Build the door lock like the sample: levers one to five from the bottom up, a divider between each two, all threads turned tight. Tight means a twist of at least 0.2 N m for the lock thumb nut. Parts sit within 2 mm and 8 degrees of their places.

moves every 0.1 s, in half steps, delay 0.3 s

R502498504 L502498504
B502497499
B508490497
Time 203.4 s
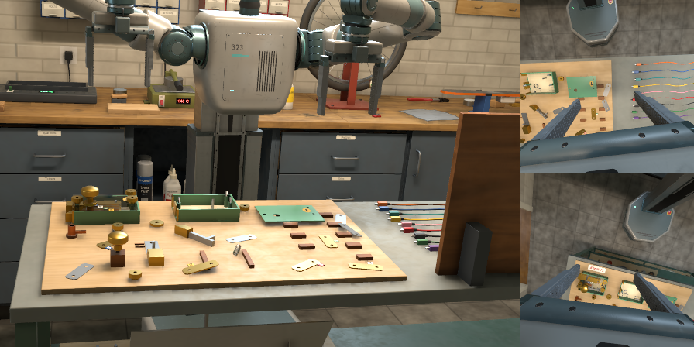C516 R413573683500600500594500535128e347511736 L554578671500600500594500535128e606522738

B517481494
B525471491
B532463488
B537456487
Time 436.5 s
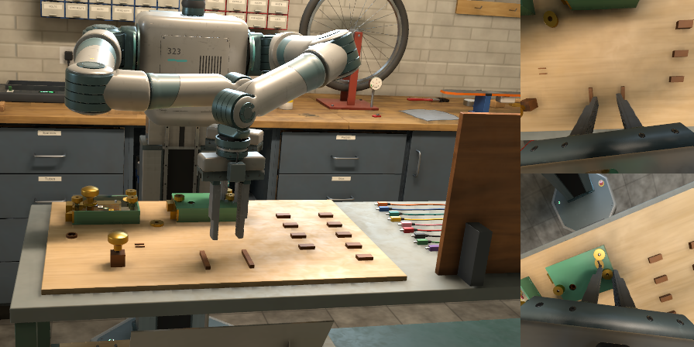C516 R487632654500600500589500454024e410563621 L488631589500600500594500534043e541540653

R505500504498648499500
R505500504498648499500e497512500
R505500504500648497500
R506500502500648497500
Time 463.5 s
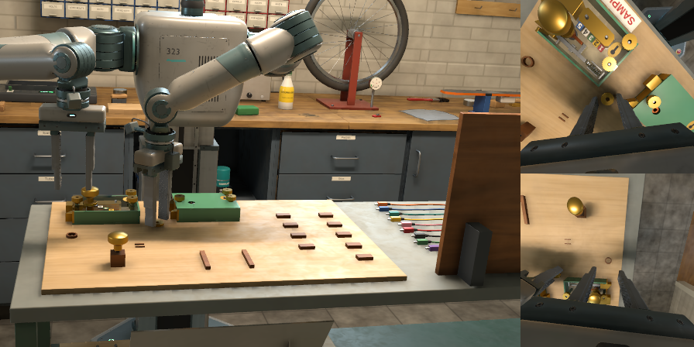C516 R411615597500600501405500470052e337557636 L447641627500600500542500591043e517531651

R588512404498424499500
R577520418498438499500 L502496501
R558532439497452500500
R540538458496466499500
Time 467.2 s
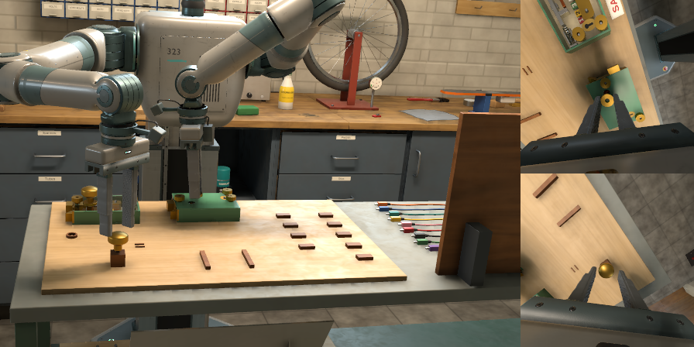C516 R435624571500600500448500414052e367561623 L466628647509600499503500600029e527510659

L495504503
L497508503
L500510503
L500512503
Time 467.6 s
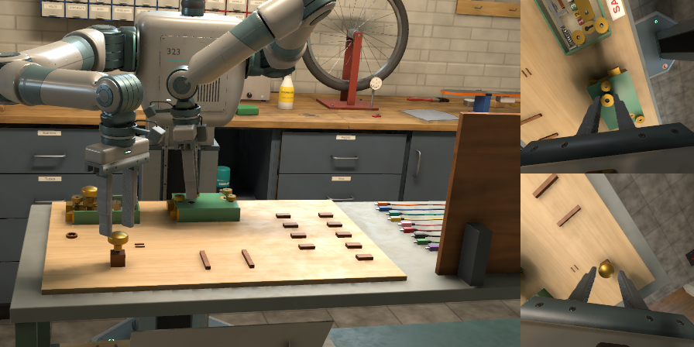C516 R435624571500600500448500414052e367561623 L465629647513599500503500600029e523511658

L500512503
L500510503
L502508501
L500506503
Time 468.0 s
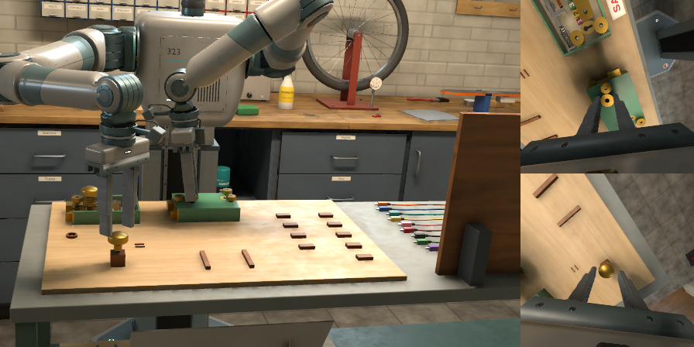C516 R435624571500600500448500414052e367561623 L464631647513599499503500600029e522512657

hold
L497502503500500503500
L500500503501500511500
L500502503500500518500
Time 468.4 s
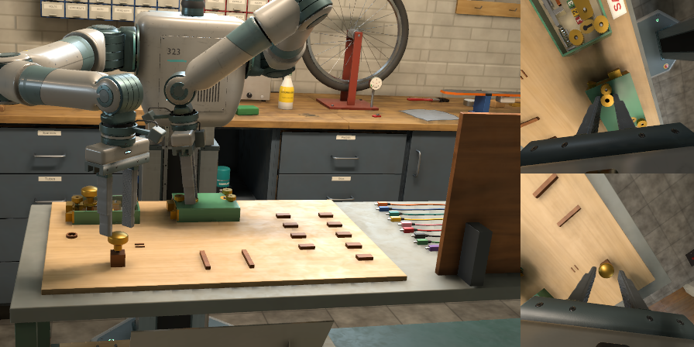C516 R435623571500600500448500414052e367561623 L464632647513599499502500600029e521513657

L503502503501500524500
L503502503501500521500
hold
hold
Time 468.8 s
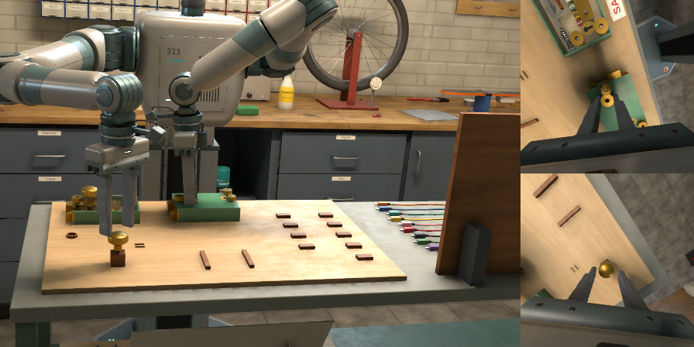C516 R435623571500600500448500414052e367561623 L464633647505600500502500600029e528514657

hold
hold
hold
R503502505 L500500503499500502511
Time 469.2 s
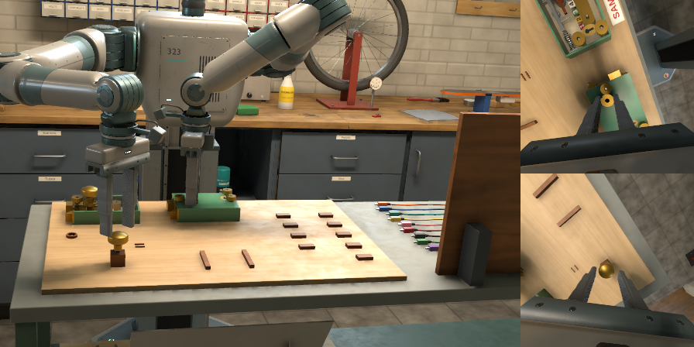C516 R435624571500600500448500414052e367561623 L464633647500600500503500600029e532515658

R505510507
R505524507
R503536505 L502496501e497498500
R502540504 L502486501
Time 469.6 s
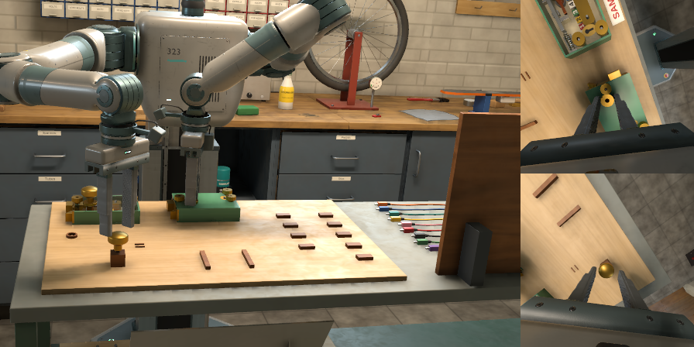C516 R435625571500600500448500414052e367561623 L464633647500600500503500600040e532516658

R500538503 L505474504
R500528503 L521460506
R500518503499500502500 L542454511
L577460519500500500500
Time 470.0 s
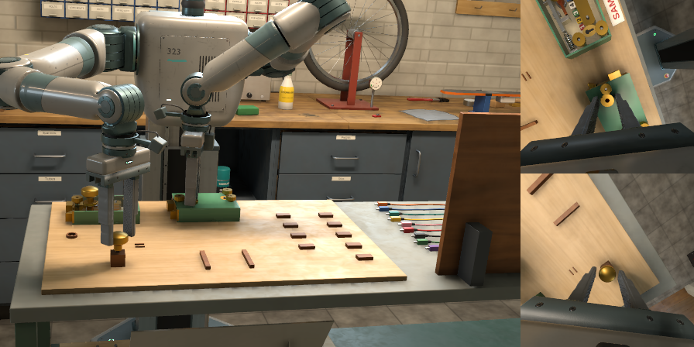C516 R435630572500600500448500414052e367564623 L464631647499600500503500600040e532514658

R502502504499500502477 L609474527e603480545
L635486530e621486554
R503496503500500500500 L648494533e632494563
L650498534e637506570
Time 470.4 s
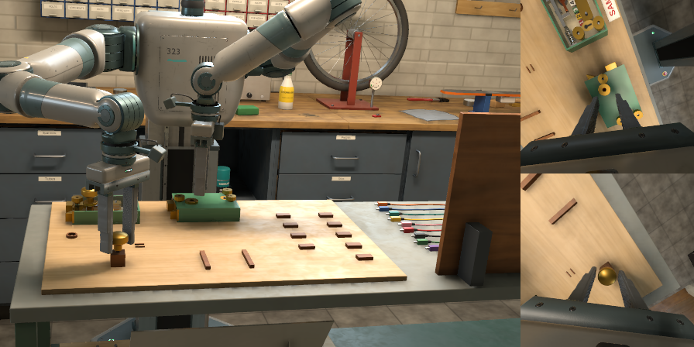C516 R435633572500600500448500414039e367566623 L474625649499600499502501600040e543509664

L646502536e647534576
R500496503 L633506533e643554575
R500494503 L617510528e632570572
R500484503 L595518523e598564557
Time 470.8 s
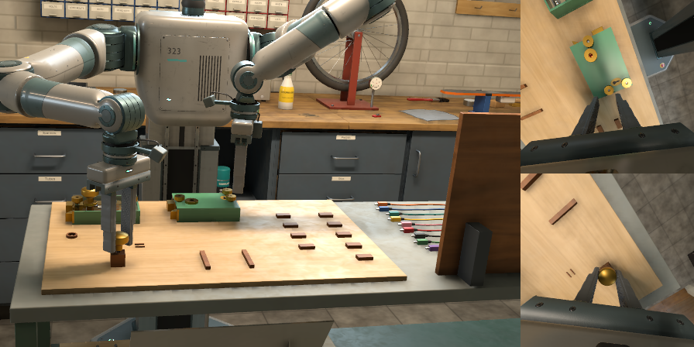C516 R435633571500600500448500414039e367565623 L497625654499600499502501600040e565509675

R500468503 L573524518e571554542
R502440510 L547526512e539542522
R506416521 L525522507e524534509
R518410554 Le510524500
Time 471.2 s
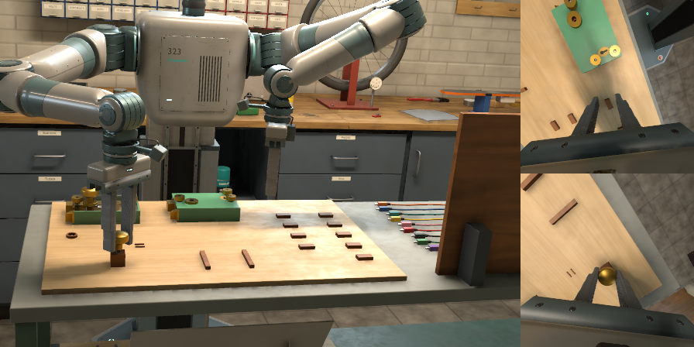C516 R435631572499600500448500414039e367565623 L514627658499600500503500600040e584519686

R532420593
R541440627 L500500503
R548462647e490484502
R552478658
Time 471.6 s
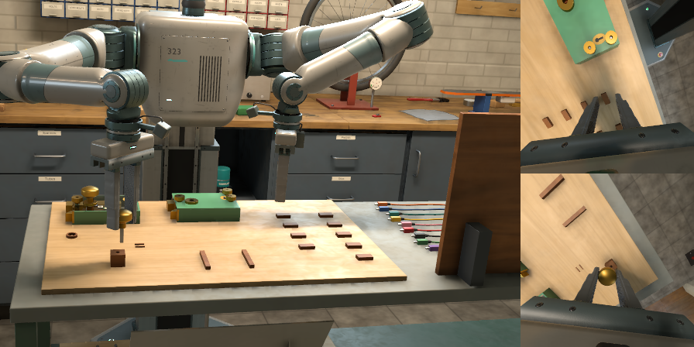C516 R439617580500600499448499414039e365559623 L517630658499600500502500600040e587523687

R554490662
R555496663
R555500663
R554500662
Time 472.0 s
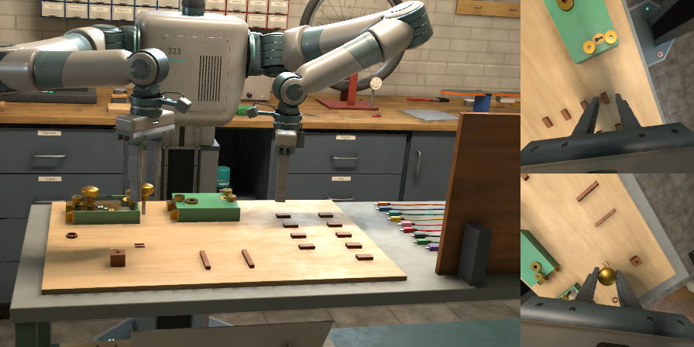C516 R446614601500600499448499414039e364557623 L517630659499600500502500600040e587523687

R552500661
R548502650
R545506635
R535514609
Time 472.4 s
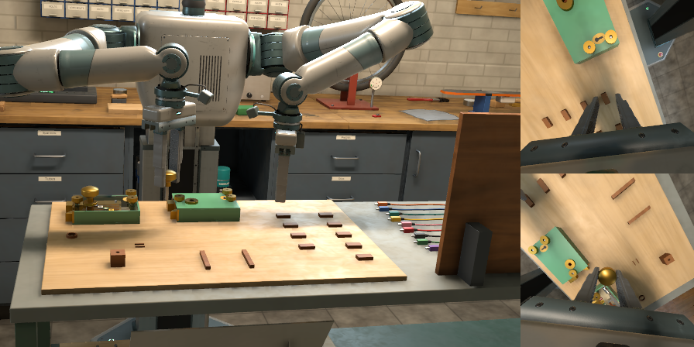C516 R454614627500600499448499414039e371557622 L517630658499600500502500600040e587523687

R527522584e549514494
R515526554e531514497
R507526529
R501518511
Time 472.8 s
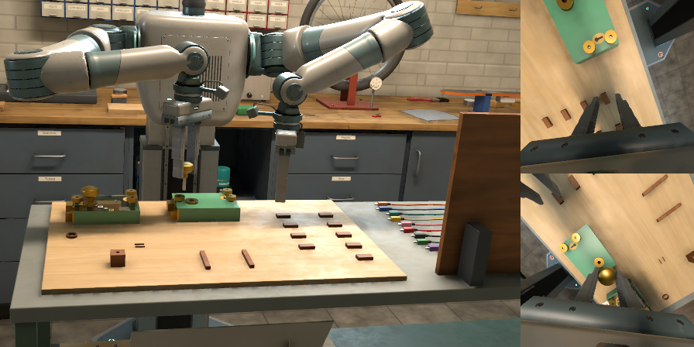C516 R461616645500600499448499414039e381559620 L517630659499600500502500600040e587523687

hold
hold
hold
hold
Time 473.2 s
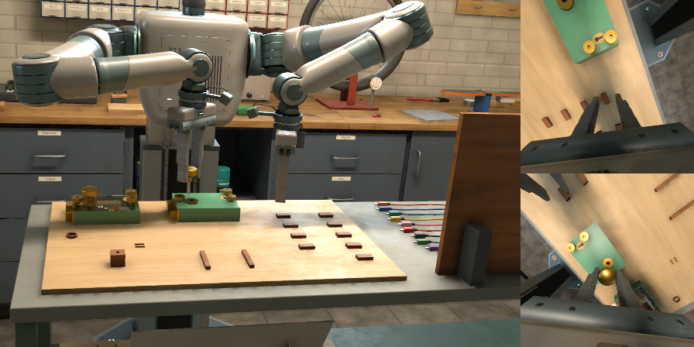C516 R462619649500600500448500414039e383561620 L517630658499600500502500600040e587523687

hold
hold
R496498502 L496498502
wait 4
R499498502
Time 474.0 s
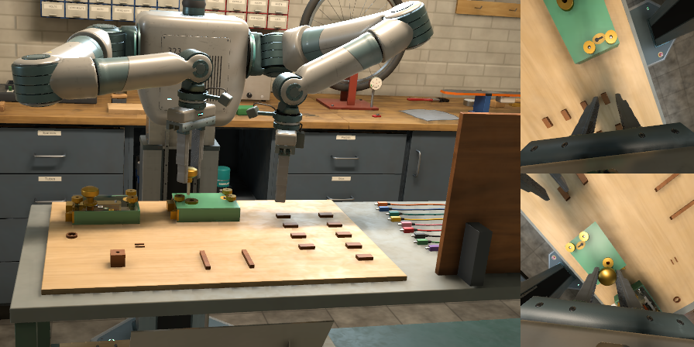C516 R462620649500600500448500414039e383561620 L517630658499600500502500600040e587523687

R501500498
R505502497
R508502496
R509502495498502499500
R509502495
R509502495
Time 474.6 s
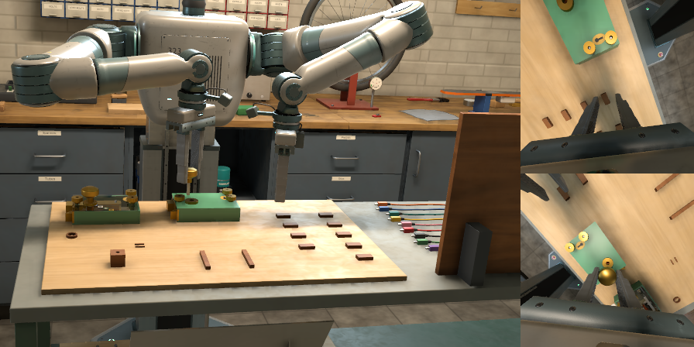C516 R462620648500600500448500414039e383561620 L517630658499600500502500600040e587523687

R507506498498500499500
R504508498
R502510501
R499510502
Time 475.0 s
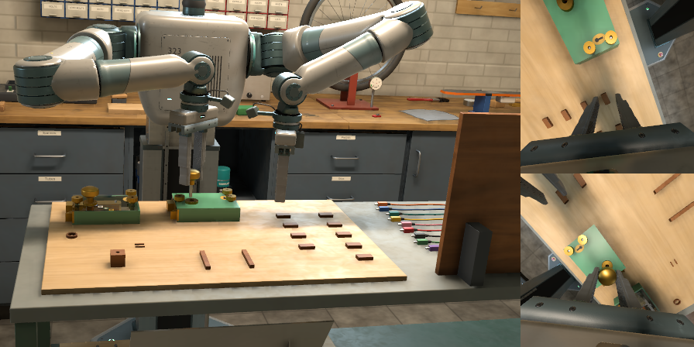C516 R464621647500600499448500415039e384562620 L517630658499600500502500600040e587523687

R497512503
R497512503
R499512502
R499512502
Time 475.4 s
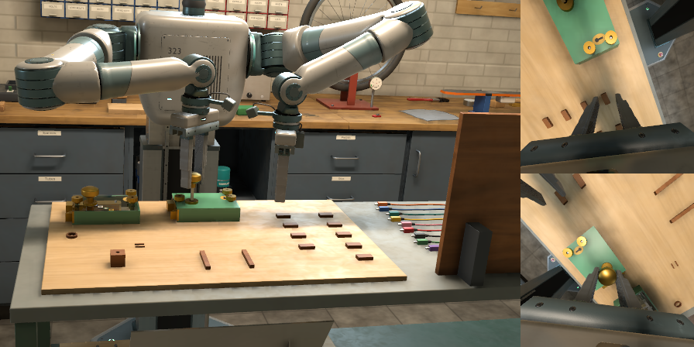C516 R464623647500600499448499415039e384563620 L517630658499600500502500600040e587523687

R499512502
R499512502
R499512502
R499512502
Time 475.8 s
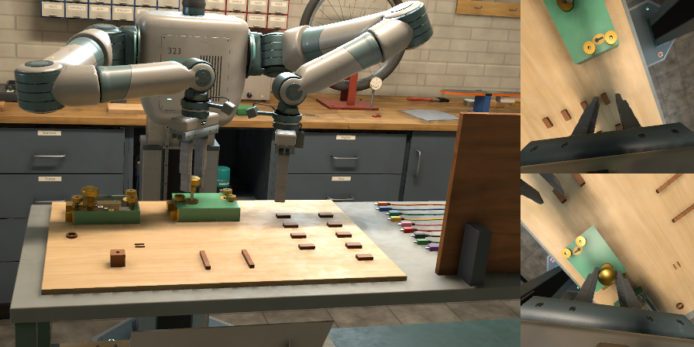C516 R464625647500600499448499415039e384565620 L517630658499600500502500600040e587523687

R499512502
R499512502
R497512503
R497512503
